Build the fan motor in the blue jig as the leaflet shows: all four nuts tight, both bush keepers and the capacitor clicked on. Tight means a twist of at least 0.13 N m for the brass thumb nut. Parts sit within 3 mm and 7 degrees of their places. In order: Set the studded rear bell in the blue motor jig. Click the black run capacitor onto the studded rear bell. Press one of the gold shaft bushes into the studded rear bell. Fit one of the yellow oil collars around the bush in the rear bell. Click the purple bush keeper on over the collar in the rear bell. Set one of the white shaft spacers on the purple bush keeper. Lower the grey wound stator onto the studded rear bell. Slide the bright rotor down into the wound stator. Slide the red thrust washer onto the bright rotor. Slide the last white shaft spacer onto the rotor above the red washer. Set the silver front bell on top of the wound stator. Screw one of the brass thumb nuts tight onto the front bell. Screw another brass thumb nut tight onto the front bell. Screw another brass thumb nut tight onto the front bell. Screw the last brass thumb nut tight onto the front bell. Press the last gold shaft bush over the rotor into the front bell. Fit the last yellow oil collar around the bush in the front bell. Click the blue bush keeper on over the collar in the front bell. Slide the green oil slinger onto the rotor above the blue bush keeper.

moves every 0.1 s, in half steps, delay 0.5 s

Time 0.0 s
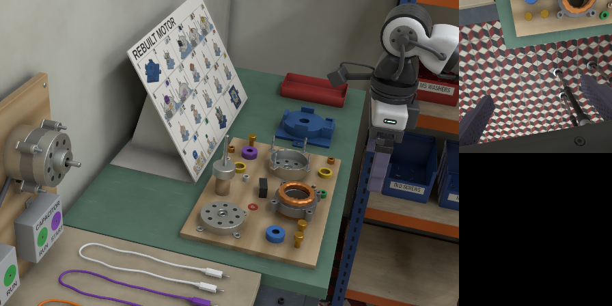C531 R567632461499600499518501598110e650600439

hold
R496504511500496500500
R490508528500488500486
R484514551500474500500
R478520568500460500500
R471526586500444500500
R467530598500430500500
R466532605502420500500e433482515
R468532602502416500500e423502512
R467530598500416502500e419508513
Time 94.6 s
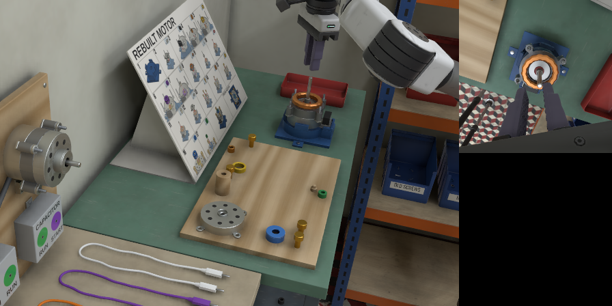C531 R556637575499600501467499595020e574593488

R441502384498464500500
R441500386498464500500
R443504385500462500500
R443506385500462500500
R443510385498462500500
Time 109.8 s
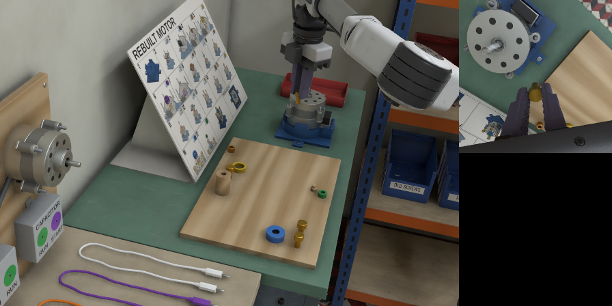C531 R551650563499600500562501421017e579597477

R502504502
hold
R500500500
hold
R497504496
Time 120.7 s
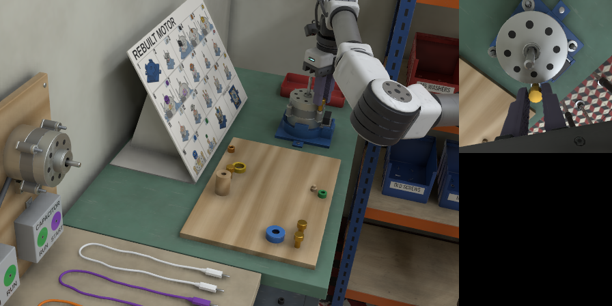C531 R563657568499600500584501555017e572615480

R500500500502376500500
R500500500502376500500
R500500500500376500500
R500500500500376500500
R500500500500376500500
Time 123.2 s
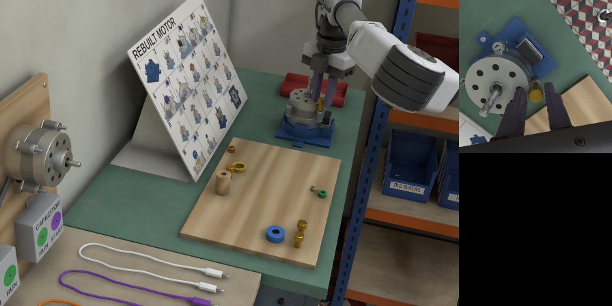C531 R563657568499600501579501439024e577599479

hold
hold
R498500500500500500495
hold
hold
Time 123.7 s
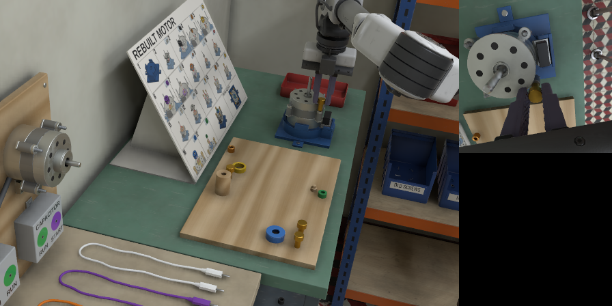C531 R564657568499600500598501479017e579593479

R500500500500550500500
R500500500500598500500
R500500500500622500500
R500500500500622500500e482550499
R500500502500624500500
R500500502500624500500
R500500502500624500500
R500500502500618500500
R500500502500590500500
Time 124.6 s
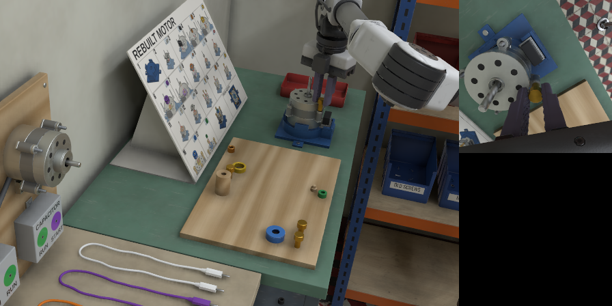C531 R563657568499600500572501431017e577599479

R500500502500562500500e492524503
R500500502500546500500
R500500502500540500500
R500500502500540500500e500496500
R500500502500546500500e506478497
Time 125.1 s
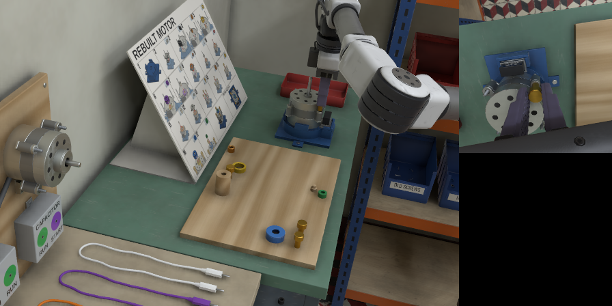C531 R563657568499600500473500404017e573610479

R500500502500572500500
R500500502500602500500e498508500
R500500502500620500500e500498500
R500500502500624498500
R500500502500624498500e502492498
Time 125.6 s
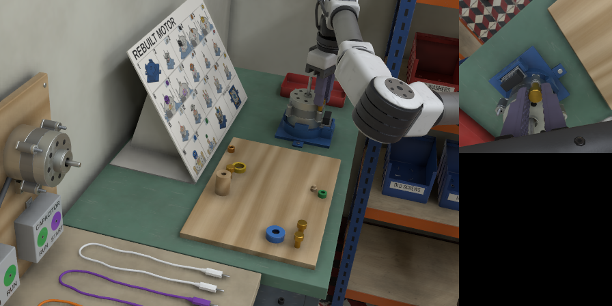C531 R563657568499600500433499426017e572614480

R500500502502618500500e504490499
R500500502502590500500
R500500502500562500500
R500500502500546500500
R500500502500542500500
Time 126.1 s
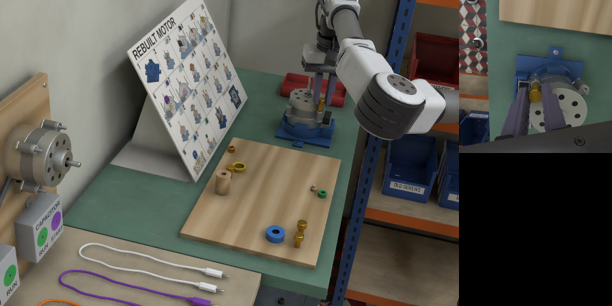C531 R563657568499600500400499503017e572613479

R500500502500540500500e500498500
R500500502500544500500e506480497
R500500502500572500500
R500500502500604500500e498506500
R500500502500620500500e500496500
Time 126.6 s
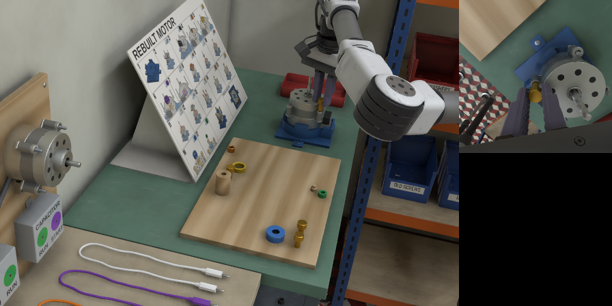C531 R563657568499600500428499570017e572613479

R500500502500622498500
R500500500500624498500e498504502
R500500500500624500500e502496500
R500500500502624500500
R500500500500608500510
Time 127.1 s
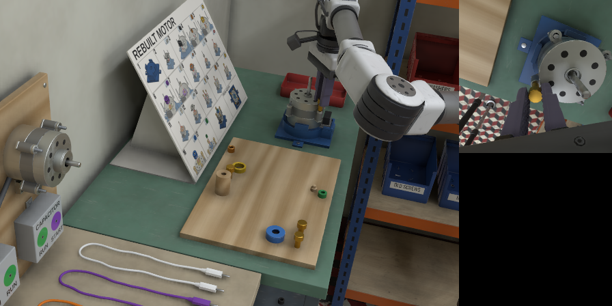C531 R563657568499600500478500598017e572613479

R500500500500526500507
R500500500500436500500
R500500500500386500500
R500500500500376500500
R500498500500376500500e514456496
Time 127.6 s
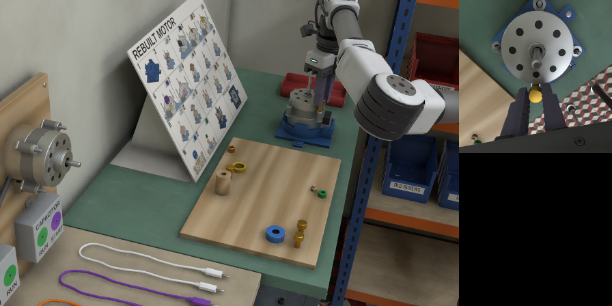C531 R563657568499600500577500564017e572613480

R500500500500376500500
R500500500500376500500
R500500500500376500500
R500500500500376500500e512468498
R500498500500376500500e506486499
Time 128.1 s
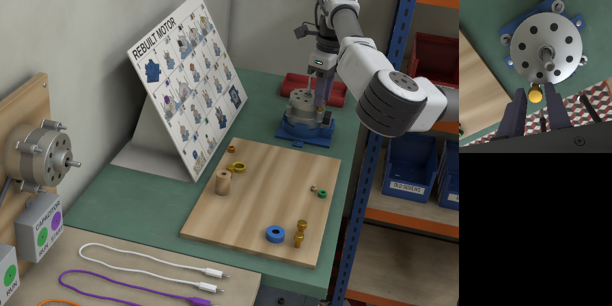C531 R563657568499600500543500590024e573610479

R500500500500376500500e506488497
R500500500500376500500e501500496
R500500500500378500500e502498498
R500500500500378500500e498508498
R500500500500376500500e502498500
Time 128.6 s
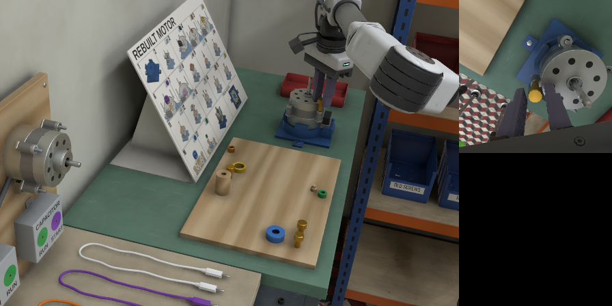C531 R563657568499600500439500579024e577599479

R500500500500376500500e498508498
R500500500500376500500
R500500500500376500500e498502502
R500500500498376500500e500496500
R500500500500378500500e496510501
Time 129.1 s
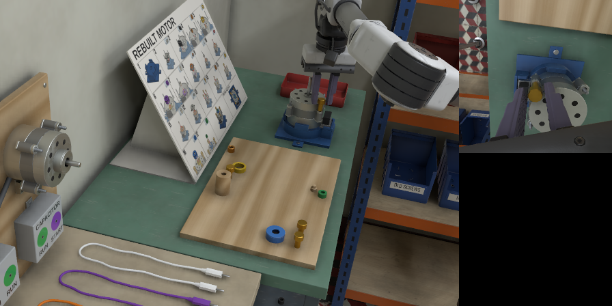C531 R563657568500600500402500482024e577598479

R500500500500376500500e502496500
R500500500500376500500e498508498
R500500500500376500500e502496500
R500500500500376500500e500500500
R500500500500376500500e500496502
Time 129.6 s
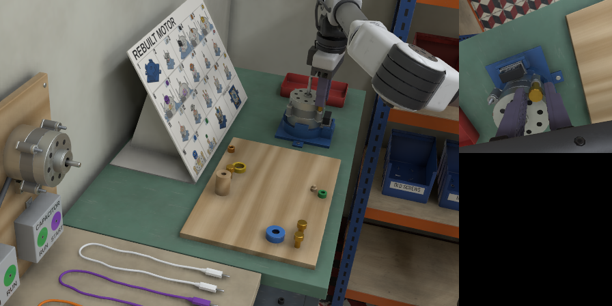C531 R563657568500600500472500404024e577598479

R500500500500386500489
R500500500500426500500
R500500500500470500500
R500500500
hold
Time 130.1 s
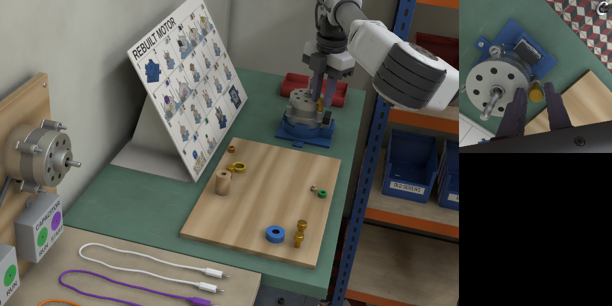C531 R563657568499600500573501432024e577598479

hold
hold
R500500500500500500495
hold
hold
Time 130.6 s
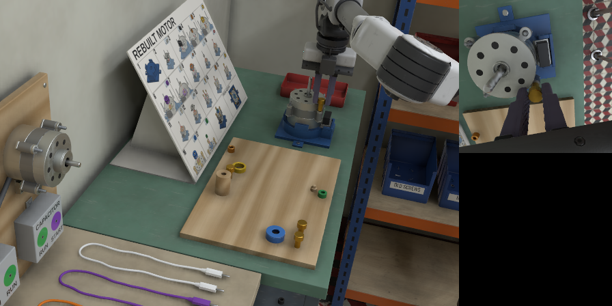C531 R564657568499600500598501480017e579595479

R500500500500548500500
R500500500500598500500e484544499
R500500500500622500500
R500500500500624500500
R500500500500624500500
R500500502500624500500
R500500502500624500500e485544506
R500500502500624500500
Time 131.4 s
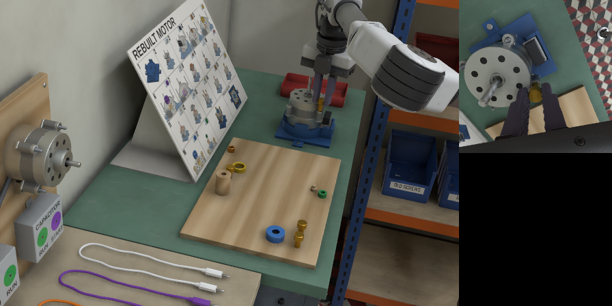C531 R563657568499600500580501440017e577599479

R500500502500624500500e495514505
R500500502500624500500e500498500
R500500502500624500500
R500500502500618500500e502494498
R500500502500592500500
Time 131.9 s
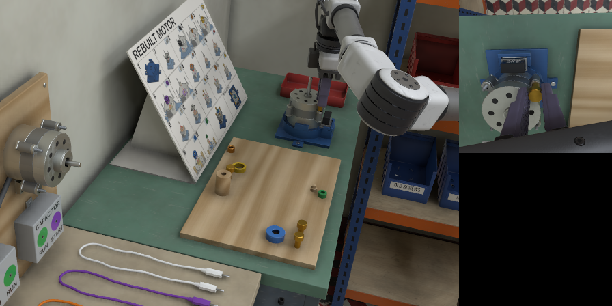C531 R563657568499600500483500401017e573610479

R500500500500562500500
R500500502500544500500
R500500502500540500500
R500500502500540500500
R500500502500546500500e500498500
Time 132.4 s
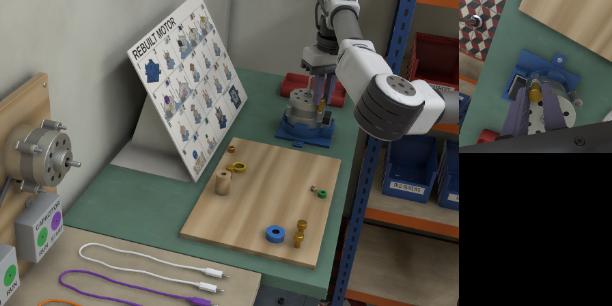C531 R563657568499600500406499467017e573613479

R500500500500574500500e505484495
R500500500500598500500
R500500502500588498500
R500500502500562498500e498504500
R500500502500544500500e506478497
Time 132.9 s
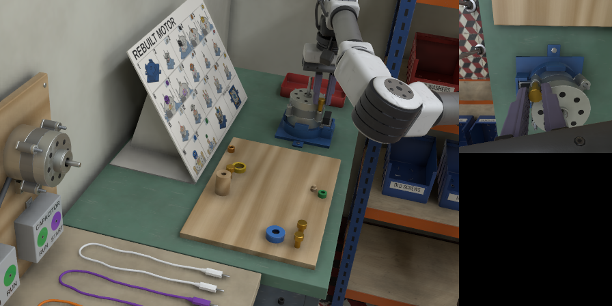C531 R563657568499600500400499507017e572614480

R500500500500540500500e507476495
R500500500502540500500
R500500500502546500500
R500500502500574500500e494518503
R500500502500604500500e500496502
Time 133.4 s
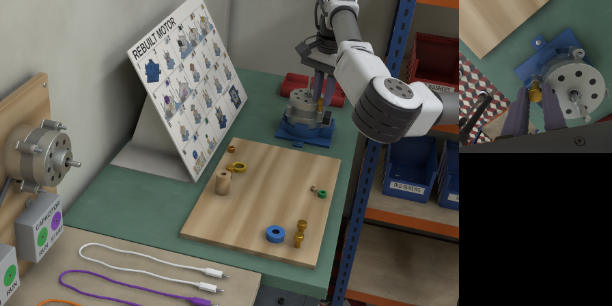C531 R563657568499600500426500567017e572614480

R500500502500620500500
R500500500500622500500e498504502
R500500500500624500500e502492500
R500500500500624500500
R500500500500624500500
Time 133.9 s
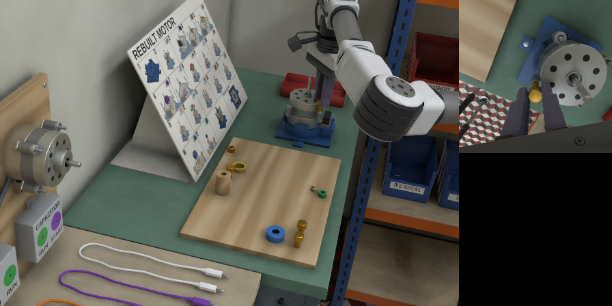C531 R563657568499600500469500595017e572613479

R500500500500608500510
R500500500500526500507
R500500500500436500500
R500500500500386500500
R500500500500376500500
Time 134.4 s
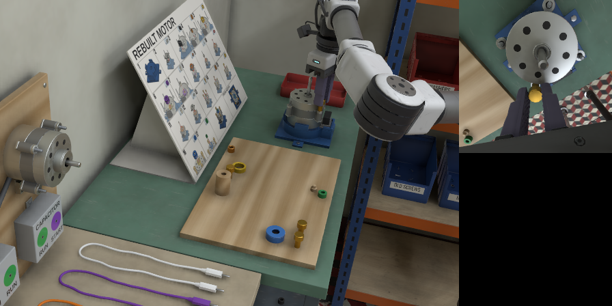C531 R563657568499600500570500572017e572613479

R500500500500376500500
R500500500500376500500
R500500500500376500500
R500500500502376500500
R500500500502376500500e520450497
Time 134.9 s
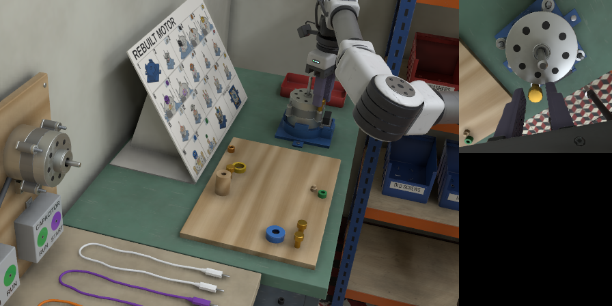C531 R563657568499600500553500585024e572613480

R500500498500376500500e512470498
R500498500500378500500e504488501
R500500500500378500500e502496500
R500500500500376500500e500500500
R500500500500376500500e500500500
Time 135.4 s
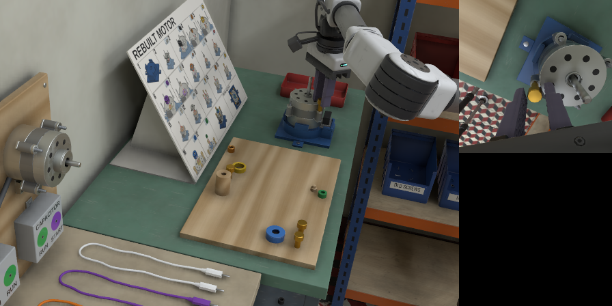C531 R563657568499600500448499586024e576603479

R500500500500376500500e498504500
R500500500500376500500e500500500
R500500500500376500500e498506500
R500500500500376500500
R500500500500378500500e500500500
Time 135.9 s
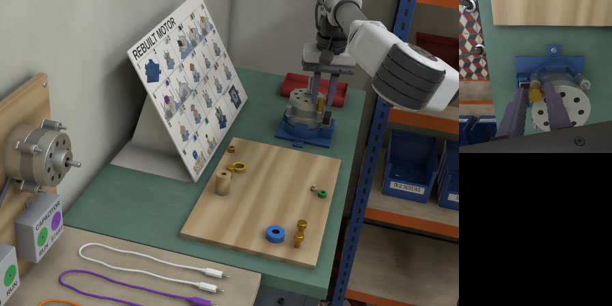C531 R563657568499600500400499493024e577598479

R500500500500378500500e500498500
R500500502500376500500e495512497
R500500500500376500500e502496500
R500500500500376500500e498508500
R500500498500376500500e504492499
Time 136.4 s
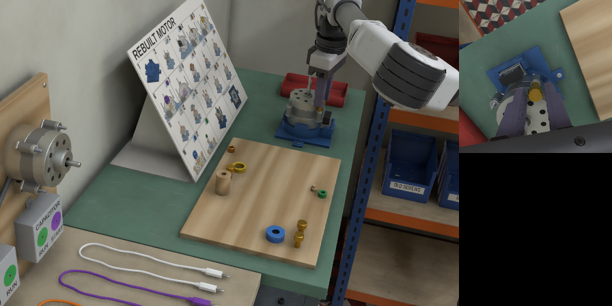C531 R563657568499600500461500408024e577598479

R500500500500376500500
R500500500500384500485e515458506
R500500500500426500500
R500500500500470500500
hold
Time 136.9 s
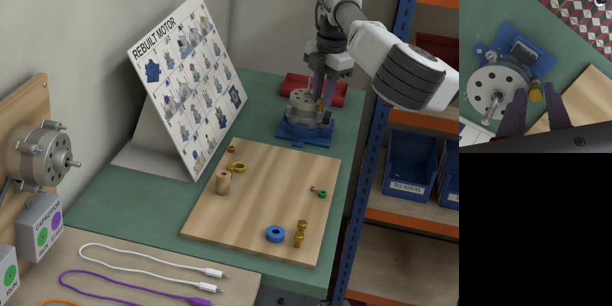C531 R563657568499600501564501423024e577598479

hold
hold
R500500500500534500500
R500500500500570500500
R500500500500598500500
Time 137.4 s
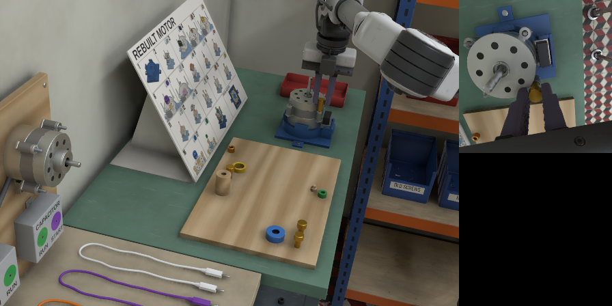C531 R564657568499600500598501480017e580592479

R500500500500612500500e482548499
R500500500500620500500
R500500500500622500500
R500500500500622500500
R500500502500616500500
R500500502500590500500
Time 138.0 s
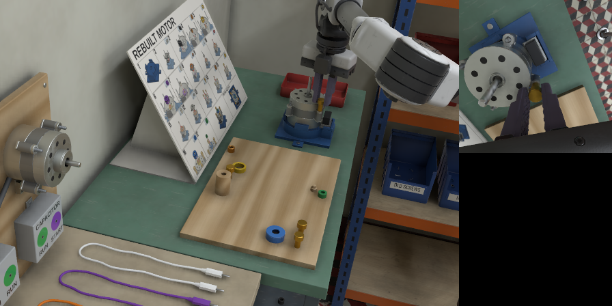C531 R564657568499600500581501442017e578597479

R500500502500560500500e492522503
R500500502500544500500
R500500502500540500500
R500500502500540500500
R500500502500546500500
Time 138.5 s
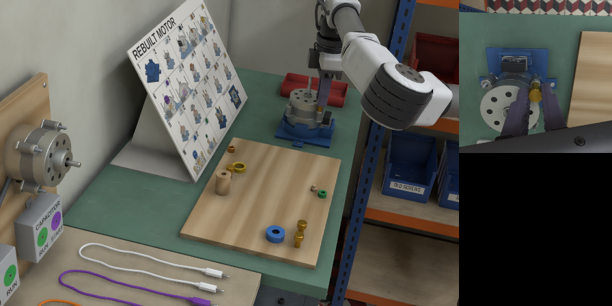C531 R563657568499600500489500401017e574608479

R500500502500572500500e500498500
R500500502500600500500e500494502
R500500502500618500500
R500500502500622500500e502494498
R500500502500622500500
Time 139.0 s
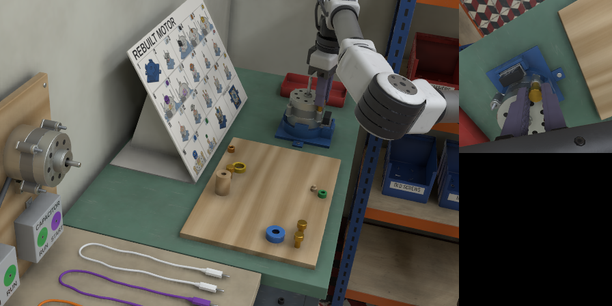C531 R563657568499600500447500415017e573612479

R500500502500620500500e498502502
R500500502500622500500e500494502
R500500502500618500500
R500500500500466500500e498506502
R500500500500418500500
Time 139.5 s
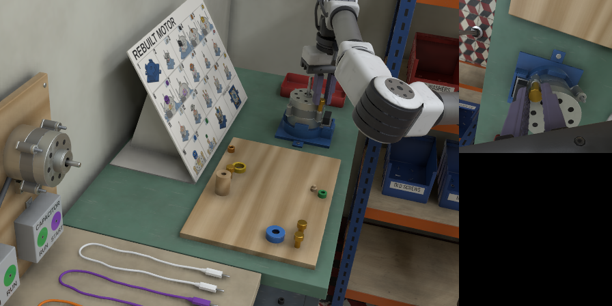C531 R563657568499600500401499485017e572613479

hold
R500500500
hold
R500500500500510500500
R500500500500534500500e502496498
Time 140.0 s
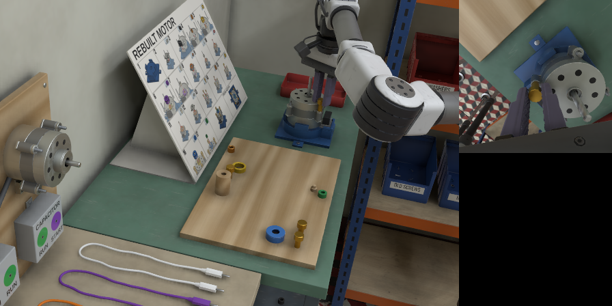C531 R563657568499600500419499559017e572613480

R500500500500556500500e506480497
R500500500500564500500
R500500500500560500500
R502500500500544500500
R502500500500530500500
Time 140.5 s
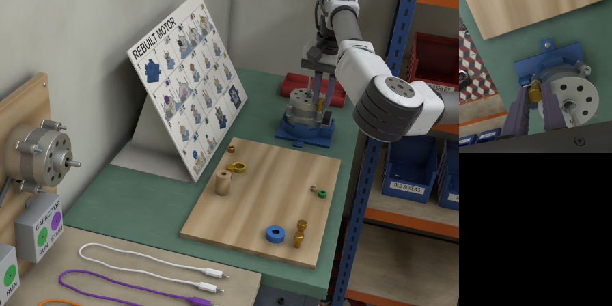C531 R563657568499600500407499535016e572613480

R502500500500524500500
R500500500500524500500
R500500500500524500500
R500500500500520500500
hold
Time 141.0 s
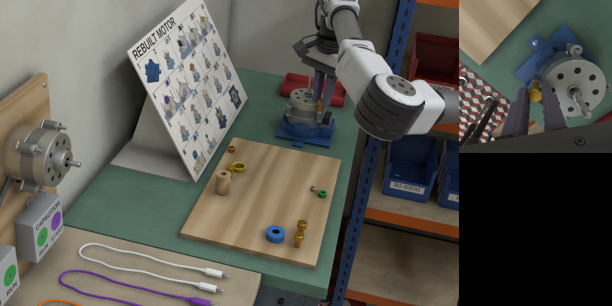C531 R563657568499600500432499574017e572613479

hold
R500500500500522500500e507476495
R500500500500544500500e508472497
R500500500500554500500
R500500500500552498500
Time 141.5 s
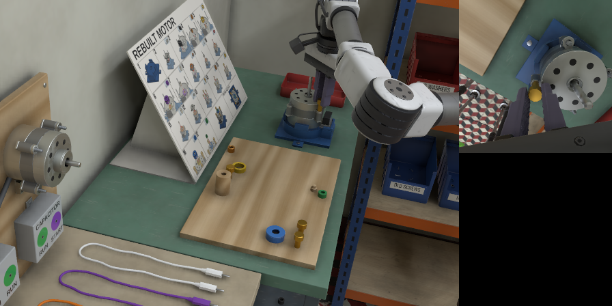C531 R563657568499600500448499586016e572614480

R500500500500488500500
hold
hold
hold
R500500500500498500500
